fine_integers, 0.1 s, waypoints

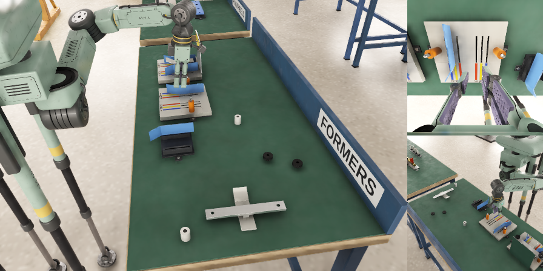R 592 197 120, -14 1 -99, -8 -100 0, 28. Base. Camera 479 -838 687, 14 77 -63, 98 -21 -4
59211,19725,12037,-31236,1306,2166,2800,0,0,0

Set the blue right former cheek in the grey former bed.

57666,10826,12169,-31423,1211,-1016,2800,8,54,-1
